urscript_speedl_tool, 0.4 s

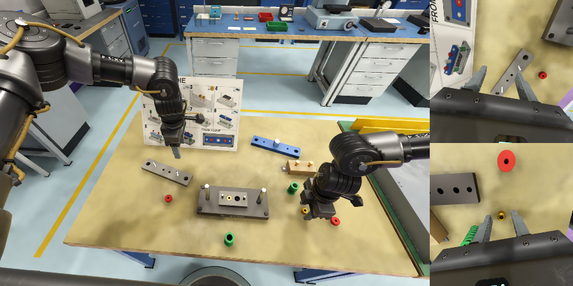R 307 606 230, 0 100 0, -8 0 -100, 42. L -131 517 427, 0 100 0, -8 0 -100, 62. Base. Camera 629, 0 75 66, 100 0 0

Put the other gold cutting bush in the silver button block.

speedl(in_tool([0.000, 0.000, -0.001, 0.00, 0.00, 0.00]), a=5) # right
rq_move(251) # right
speedl(in_tool([0.000, 0.000, 0.000, 0.00, 0.00, 0.00]), a=5) # left
rq_move(111) # left
set_base([0.000, 0.000, 0.000])
